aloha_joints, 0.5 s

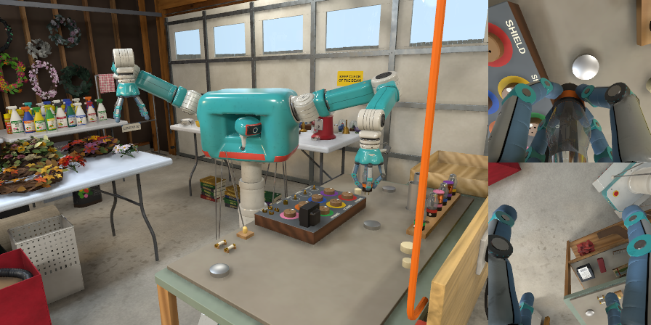R joints 116 76 -89 96 -61 98 134, 438 -309 363, 0 0 -100, 0 100 0, 126, tips 0 -73 123, 72 0 123, 0 72 123, -72 0 123. L joints 65 107 -77 106 -77 72 112, 358 548 146, 1 0 -100, -17 99 0, 23, tips 0 18 122, 19 0 122, 0 -19 122, -18 0 122. Torso joints 427. Base. Camera 1528 614 546, -89 -38 -27, -38 92 -4
[1.136, 1.862, -1.345, 1.842, -1.346, 1.256, 1.959, 0.18, 0.000, 0.018, 0.122, 0.019, 0.000, 0.122, 0.000, -0.019, 0.122, -0.018, 0.000, 0.122, 2.032, 1.324, -1.556, 1.681, -1.065, 1.716, 2.340, 1.00, 0.000, -0.073, 0.123, 0.072, 0.000, 0.123, 0.000, 0.072, 0.123, -0.072, 0.000, 0.123, 0.427, 0.000, 0.000, 0.000]

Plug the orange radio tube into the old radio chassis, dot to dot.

[1.263, 1.686, -1.379, 2.043, -1.448, 1.281, 2.118, 0.07, 0.000, -0.015, 0.095, -0.024, 0.000, 0.080, 0.000, 0.025, 0.080, 0.024, 0.000, 0.081, 2.032, 1.325, -1.556, 1.682, -1.065, 1.716, 2.340, 1.00, 0.000, -0.073, 0.123, 0.072, 0.000, 0.123, 0.000, 0.072, 0.123, -0.072, 0.000, 0.123, 0.427, 0.000, 0.000, 0.000]
